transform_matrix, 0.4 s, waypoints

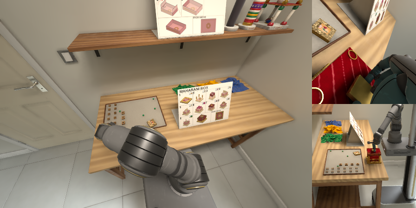R 292 208 100, 0 -1 -100, 1 -100 1, 20, tips 13 15 91, 14 60 92, 5 36 61. Base. Camera 16 142 715, 65 -15 -75, -23 -97 0
matrix: 1.000 0.009 0.003 0.292 0.009 -1.000 -0.014 0.208 0.002 0.014 -1.000 0.100; gripper: 0.020; thumb: 0.013 0.015 0.091; index: 0.014 0.060 0.092; middle: 0.005 0.036 0.061
base: 0.000 0.000 0.000

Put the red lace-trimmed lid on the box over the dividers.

matrix: 1.000 0.008 0.002 0.292 0.008 -1.000 -0.020 0.208 0.002 0.020 -1.000 0.090; thumb: 0.013 0.015 0.090; index: 0.014 0.060 0.091
